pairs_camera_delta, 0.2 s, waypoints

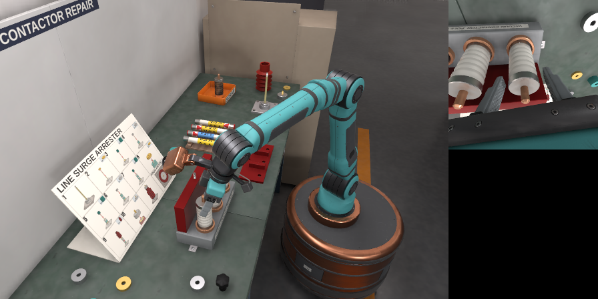R -56 163 998, -35 73 58, -8 60 -80, 64. Camera 878, -1 -80 -60

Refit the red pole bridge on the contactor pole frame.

position x=+20 y=-32 z=-16 rotation rx=-0.9 ry=+0.7 rz=-0.1 grip=-24
